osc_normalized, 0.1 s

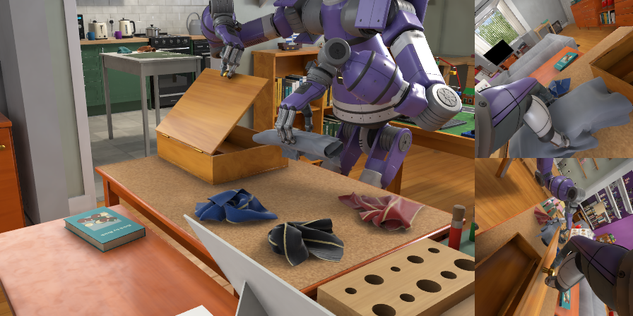R 417 -113 1059, 34 0 -94, 0 100 0, 8, tips 16 30 124, 17 62 125, 7 45 63, -10 43 55. L 442 231 938, 0 0 -100, -100 3 0, 60, tips 17 2 124, 21 -74 125, 4 -72 126, -13 -70 122. Base. Camera 1199 1093 1239, -54 -79 -30, -83 56 -1

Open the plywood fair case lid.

[0.035, 0.000, 0.025, 0.000, 0.000, 0.000, 1.00, 0.000, 0.000, 0.000, 0.000, 0.000, 0.000, 0.000, 0.000, 0.000, 0.000, 0.000, 0.000, 0.000, 0.000, 0.000, 0.000, 0.000, 0.000, 0.06, 0.000, 0.000, 0.000, 0.000, 0.000, 0.000, 0.000, 0.000, 0.000, 0.000, 0.000, 0.000, 0.000, 0.000, 0.000]
